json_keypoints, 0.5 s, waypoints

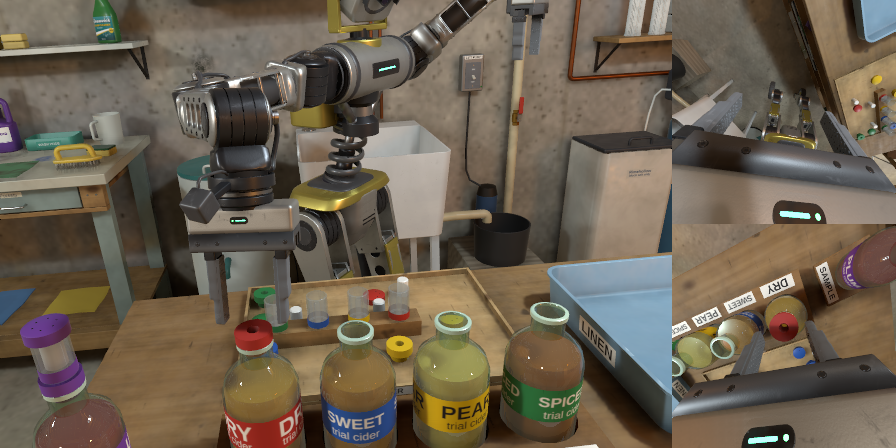R 348 -714 228, 11 -16 -98, -85 -52 0, 57. L 383 128 427, 0 0 -100, 0 -100 0, 110. Base. Camera 717 -1050 529, -55 74 -38, 82 57 -5
{"right": {"points": [335.5, -694.6, 346.0, 381.2, -694.1, 228.5, 315.3, -734.6, 228.1]}, "left": {"points": [382.7, 127.7, 547.3, 382.7, 62.8, 427.3, 382.7, 192.8, 427.3]}, "base": [0.0, 0.0, 0.000]}

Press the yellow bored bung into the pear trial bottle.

{"right": {"points": [316.6, -551.5, 307.1, 364.1, -542.2, 190.7, 312.3, -599.6, 190.7]}, "left": {"points": [382.5, 127.8, 547.0, 382.5, 62.8, 427.0, 382.5, 192.8, 427.0]}, "base": [-0.2, 0.0, 0.000]}
